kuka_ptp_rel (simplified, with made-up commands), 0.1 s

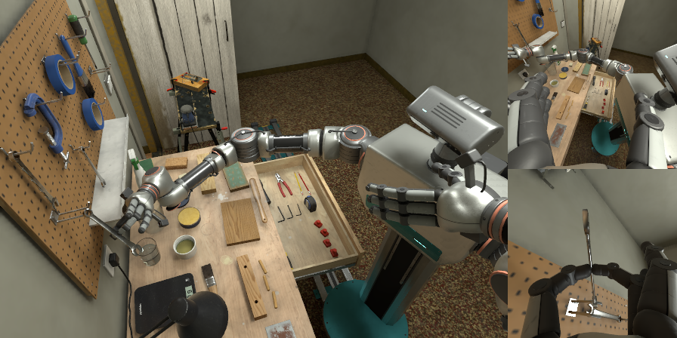R joints 78 51 -78 64 16 34 20, 825 -352 656, 70 68 21, -62 44 64, 0, tips 0 -10 129, 23 78 145, 0 6 131, -23 84 143. L joints 97 25 -29 94 -56 88 -95, 351 58 879, -15 -89 -43, -99 15 3, 126, tips 0 76 145, 23 -74 147, 0 -74 147, -23 -74 147. Torso joints 810. Base. Camera 786 222 1318, -38 -59 -71, -81 58 -4

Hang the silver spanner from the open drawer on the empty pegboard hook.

R: PTP_REL {A1 0.08, A2 -0.45, A3 -0.12, A4 -1.40, A5 -0.75, A6 0.85, A7 -1.46}
